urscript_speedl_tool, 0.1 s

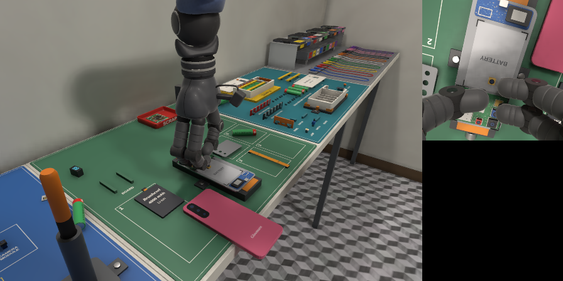R -15 310 477, 3 100 -1, -44 1 -90, 7, tips 0 -16 159, 15 14 160, -15 14 160. Base. Camera 349, 0 49 87, 100 -1 0

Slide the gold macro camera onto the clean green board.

speedl(in_tool([0.036, -0.003, 0.010, 0.06, -0.11, -0.09]), a=5)
rq_move(243)
set_thumb([0.000, 0.000, 0.000])
set_index([0.000, 0.000, 0.000])
set_middle([0.000, 0.000, 0.000])
set_base([0.000, 0.000, 0.00])
